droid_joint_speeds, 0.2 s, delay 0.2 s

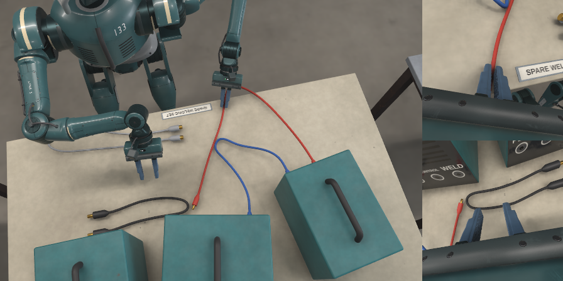R joints 82 4 -81 90 -137 97 85, 533 52 171, 62 -6 -78, -9 -100 0, 36. L joints 82 122 -129 136 -130 12 7, 265 363 17, 65 -26 -71, -37 -93 0, 7. Torso joints 356. Base. Camera 899 196 1323, -35 6 -93, 21 98 -2

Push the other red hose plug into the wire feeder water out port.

[0.00, 0.00, 0.00, 0.00, 0.00, 0.00, 0.00, 0.67, 0.02, 0.01, -0.01, 0.00, 0.00, 0.00, 0.01, 0.75, 0.000, 0.000, 0.000, 0.00]
